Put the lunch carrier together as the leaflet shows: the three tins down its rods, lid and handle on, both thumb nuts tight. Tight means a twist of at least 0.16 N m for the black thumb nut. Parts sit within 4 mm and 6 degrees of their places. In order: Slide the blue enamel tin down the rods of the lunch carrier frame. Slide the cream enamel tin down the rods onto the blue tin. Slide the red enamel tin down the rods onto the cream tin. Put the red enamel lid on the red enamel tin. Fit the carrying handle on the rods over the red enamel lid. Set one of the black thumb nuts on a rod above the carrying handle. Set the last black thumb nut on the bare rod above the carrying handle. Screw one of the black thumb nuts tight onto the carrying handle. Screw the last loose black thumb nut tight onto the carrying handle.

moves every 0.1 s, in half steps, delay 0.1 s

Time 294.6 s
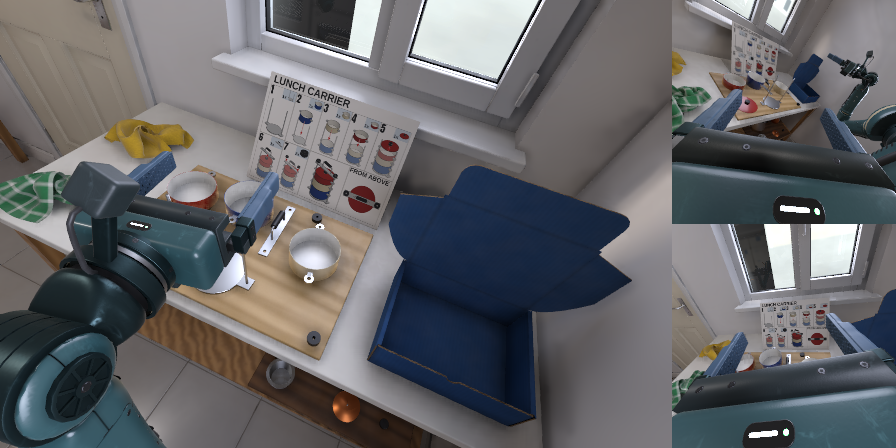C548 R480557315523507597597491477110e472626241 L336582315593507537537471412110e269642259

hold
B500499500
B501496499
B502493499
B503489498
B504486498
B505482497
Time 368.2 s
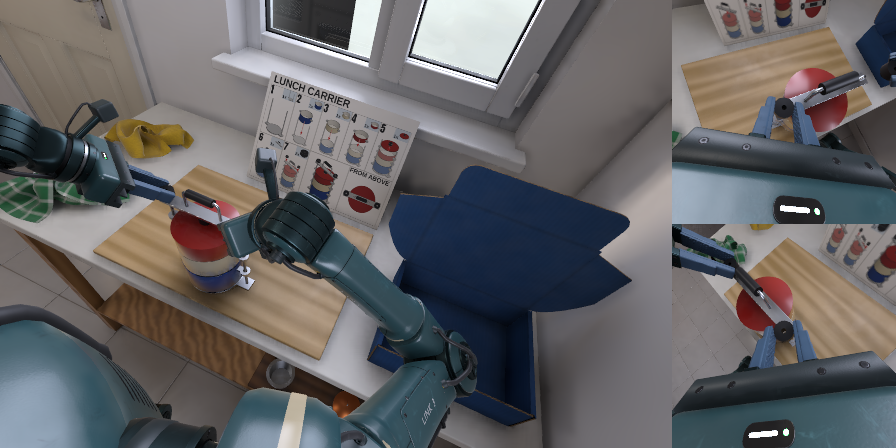C548 R479603334458570558581500559026e557613285 L442607353558571540556502417025e339554310

R493504507
R493502507
R493502507
R495502508
R495502508
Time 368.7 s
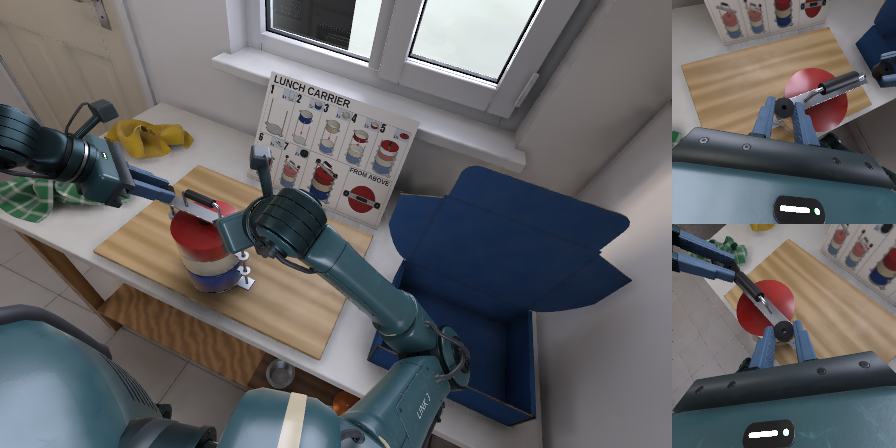C548 R477604336458570558581500559026e555614287 L442607353558571540556502417025e339554310

R493502507
R493504507
R494506506
R498508503
R499510502
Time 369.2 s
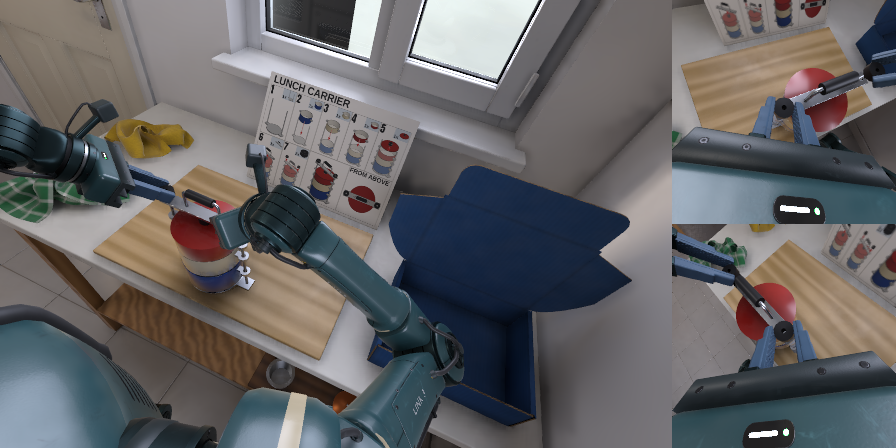C548 R475605338458570558581500559026e553614288 L442607353558571540556502417025e339554310

R500510500
R500510500
R500512500
R500510500
R500508500498500499500
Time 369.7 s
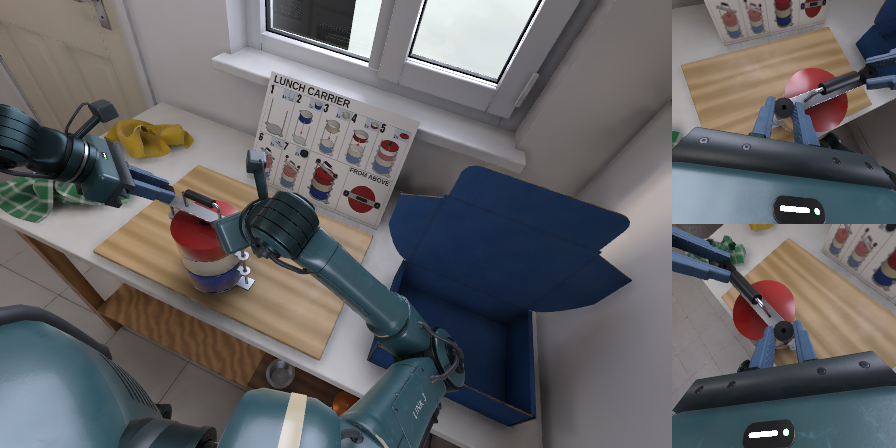C548 R475608339458570558581500559026e554616287 L442607353558571540556502417025e339554310

R500500500500500500500 L500500500
hold
R500500500498500499500
hold
hold
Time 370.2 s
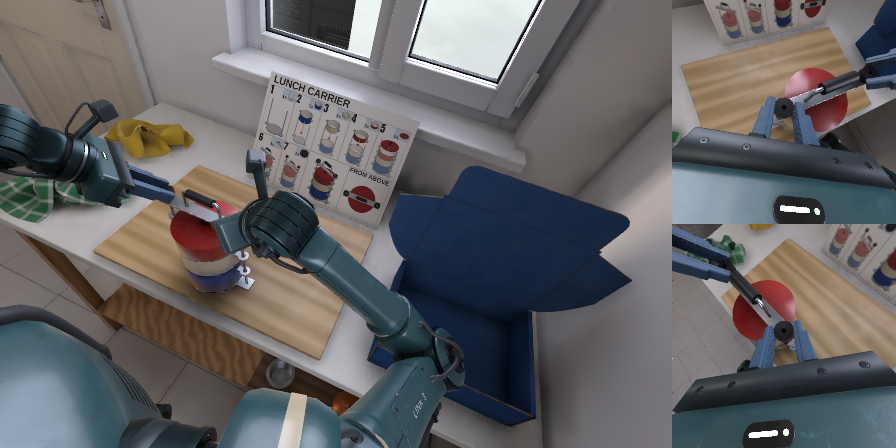C548 R475608339458570558581500559026e554615287 L442607353558571540556502417025e339554310

hold
R500500500500500500510
R500500500500500500508
hold
hold
R500500500498500499500
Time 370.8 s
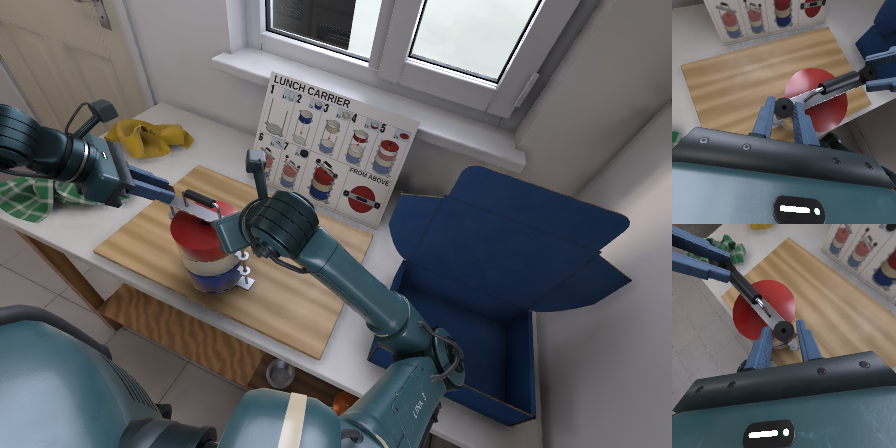C548 R475608339458570558581500559034e554615287 L442607353558571540556502417025e339554310

R500502500490500493500
R498504499481500485500
R498502499474500481500
R498502499473500480500e484446550
R500504500471500479500e494428546
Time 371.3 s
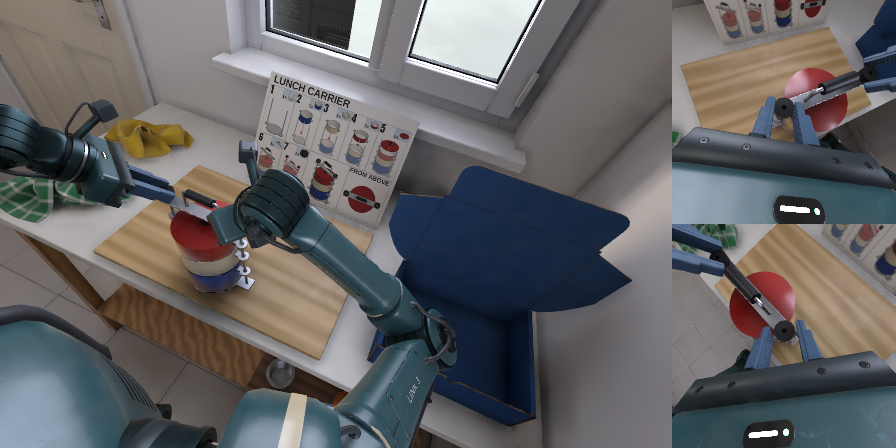C548 R475608339465581548581500559034e550611294 L442607353558571540556502417025e339554310

R503504499470500476500e494424542
R501504498471500479500e489426536
R498504499471500479500e487428532
R501502498471498479500e478430531
R501502498471498479500e475434527
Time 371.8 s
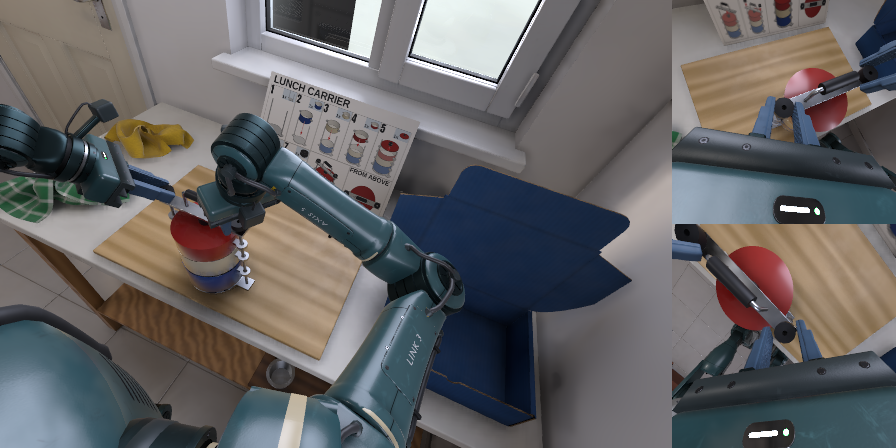C548 R475609338484596523581499559034e547591305 L442607353558571540556502417025e339554310

R501502498473500480500e476438522
R501502498476498482500e476446518
R501502498486466489500e488440507
R500500500496426495500e505436496
R500498500500406500500
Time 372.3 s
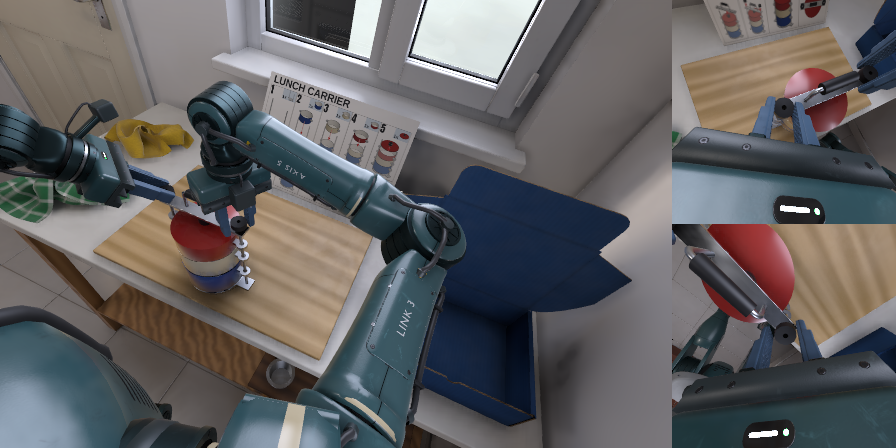C548 R475610338501600500574499567034e542574310 L442607353558571540556502417025e339554310

R500500500500402500500
R500500500498400499500e504492498
R500500500498400499500e502476497
R500500500499402502500
R500500500499402502500
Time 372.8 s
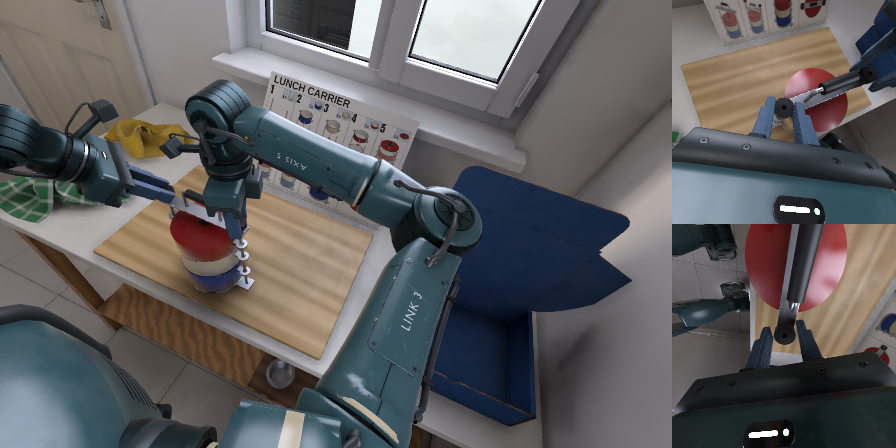C548 R476610338502600500491500600034e543567309 L442607353558571540556502417025e339554310

R500500500500400500500
R500500500500400500500
R500500500498400499500
R500500500498400499500
R500500500500402500500
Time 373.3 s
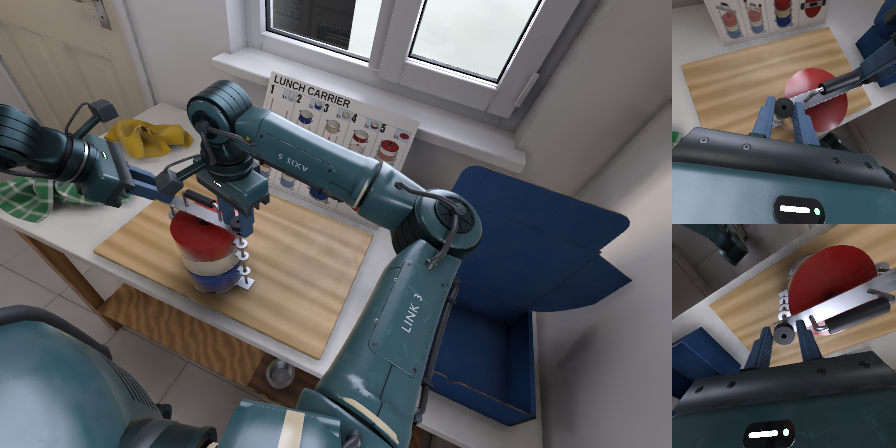C548 R476610338501600500414501551034e543569309 L442607353558571540556502417025e339554310

R500500500500402500500
R500500500498400499500e501486498
R499500502498400499500e502474497
R500500500500402500500
R500500500500404500500
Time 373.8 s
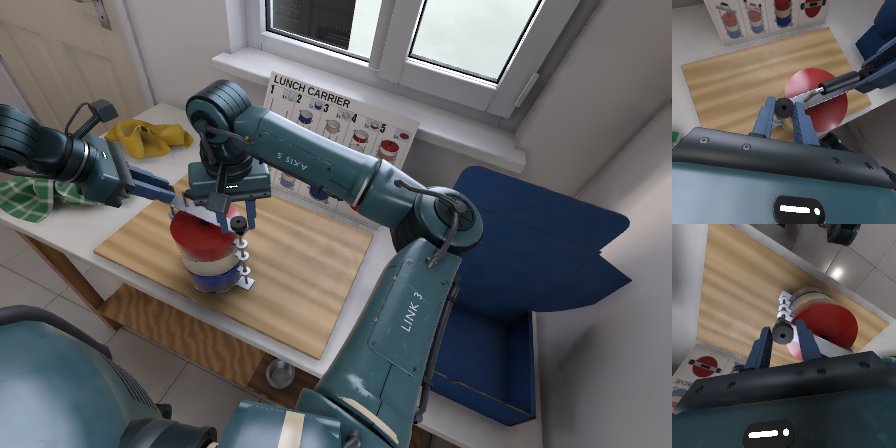C548 R476610338501600500408501460034e543567309 L442607353558571540556502417025e339554310

R500500500500434500500
R500500500500474500500
R500500500
hold
R500500500500500500488
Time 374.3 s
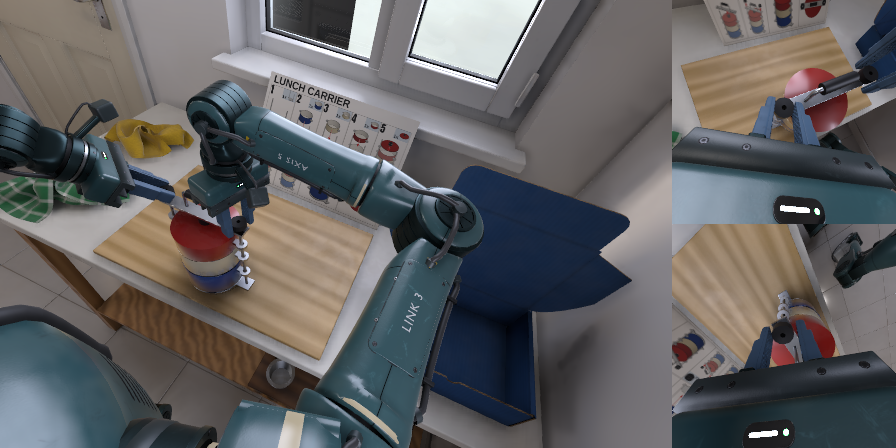C548 R476610338501600501437501422034e543568309 L442607353558571540556502417025e339554310

hold
R501500503
R501500503500508500500
R501500503500518500500
R499500502500548500493
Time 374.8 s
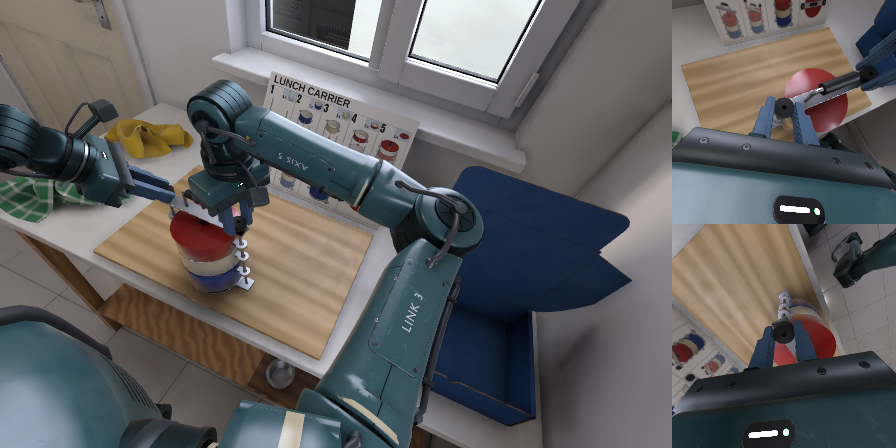C548 R476610338501600500436501424026e543568309 L442607353558571540556502417025e339554310

R500502500500586500500
R500502500500604500504e501488498
R499502502500608500500
R499502502502610501500
R499502502503610499500
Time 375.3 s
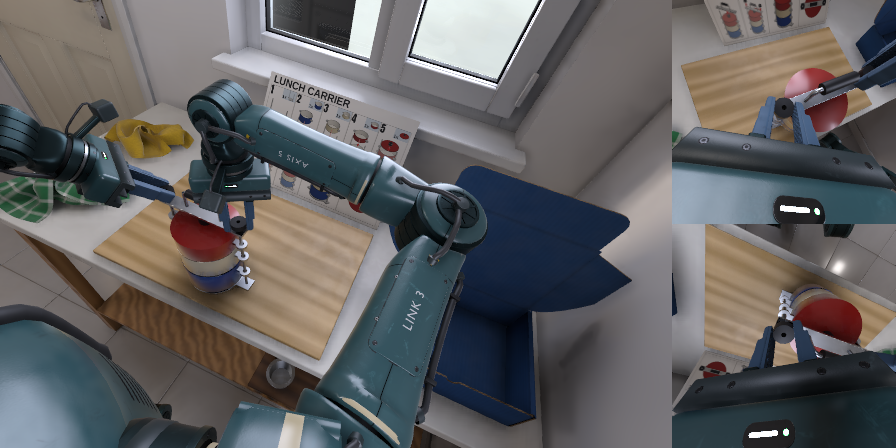C548 R476610338501600500401501489026e543566309 L442607353558571540556502417025e339554310

R499502502502610501500
R499502502502610501500
R499502502501608498500e498488499
R499502502502608501500
R497502501502610501500
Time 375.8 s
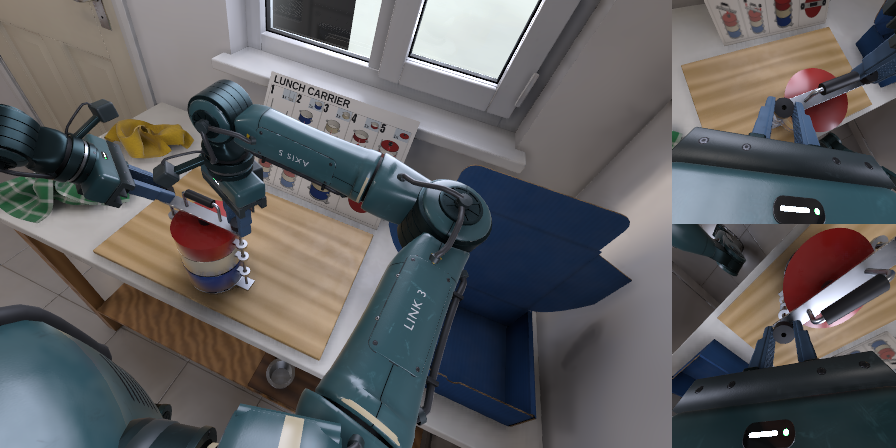C548 R476610338501600500440501580026e543564308 L442607353558571540556502417025e339554310

R497502501502610501500
R497502501502610501500
R499502502502610501500e499484497
R499502502503608499500
R499502502503608499500
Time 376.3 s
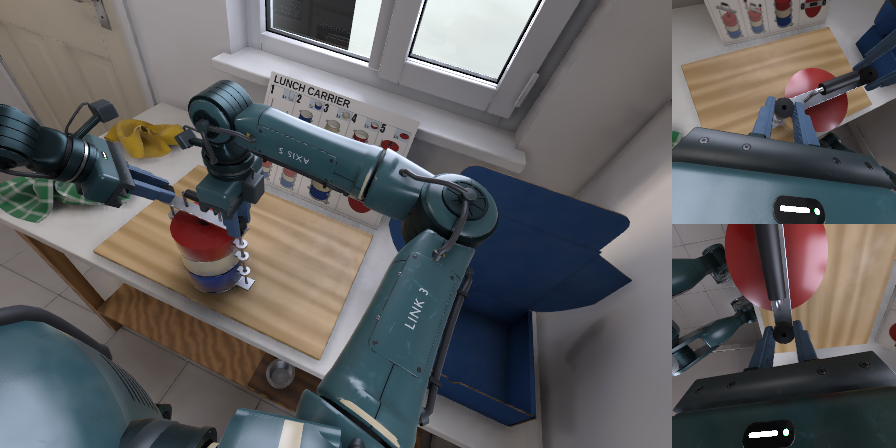C548 R476610338501600500539500592026e543561308 L442607353558571540556502417025e339554310

R499502502503610499500
R499502502502610501500
R499502502502610501500
R499502502503610499500
R499502502501608498500e497484498
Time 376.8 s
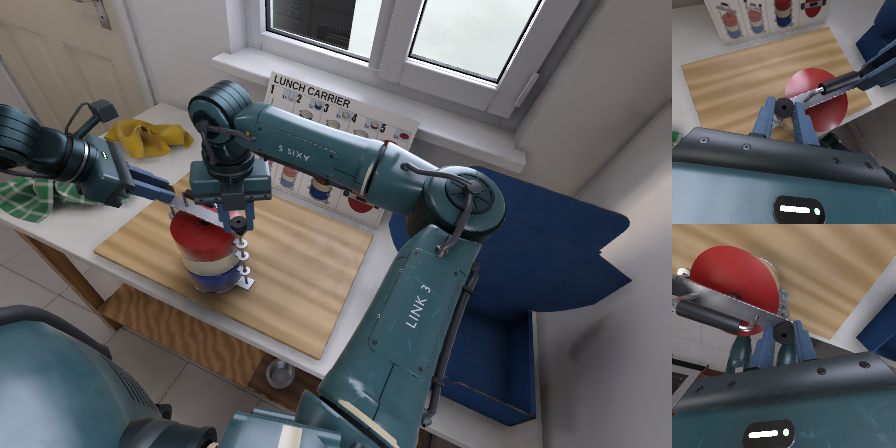C548 R476610338501600500599499513026e543558307 L442607353558571540556502417025e339554310

R499502502500608500500
R499502502503610499500
R499502502503610499500
R499502502500610500500e496478495
R499502502500606500500
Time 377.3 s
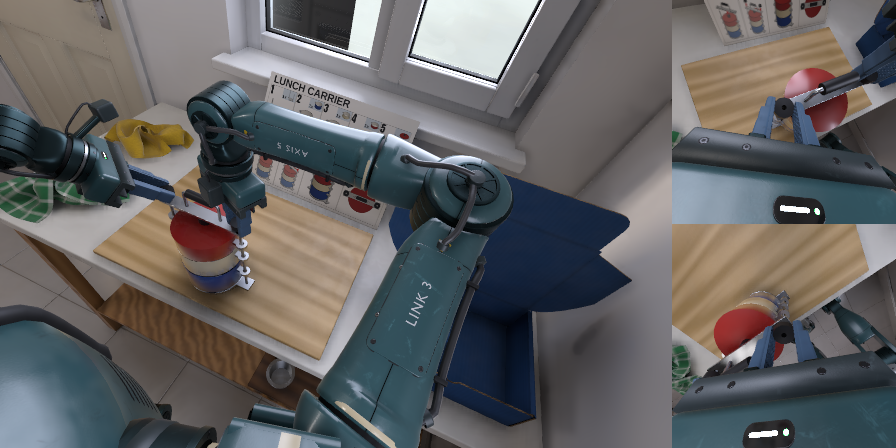C548 R476610338501600501562500421026e543554306 L442607353558571540556502417025e339554310

R499502502502580501500
R499502502502544501500
R499502502500518500500
R499502502500506500500
hold
